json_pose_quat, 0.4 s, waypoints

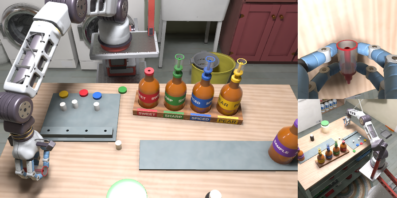R 1029 -239 72, 18 1 -98, 95 -26 17, 25, tips 19 -20 146, 18 21 146, -18 21 146, -18 -20 146. Base. Camera 1485 74 862, -68 6 -73, 8 100 1
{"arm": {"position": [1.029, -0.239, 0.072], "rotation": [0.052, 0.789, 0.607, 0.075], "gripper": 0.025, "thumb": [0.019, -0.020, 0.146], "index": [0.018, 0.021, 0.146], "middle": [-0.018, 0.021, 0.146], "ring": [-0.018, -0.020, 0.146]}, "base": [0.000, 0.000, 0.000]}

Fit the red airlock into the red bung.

{"arm": {"position": [0.933, -0.123, 0.146], "rotation": [-0.118, 0.754, 0.608, 0.219], "gripper": 0.010, "thumb": [0.019, 0.003, 0.135], "index": [0.018, -0.013, 0.128], "middle": [-0.018, -0.015, 0.128], "ring": [-0.018, 0.016, 0.127]}}
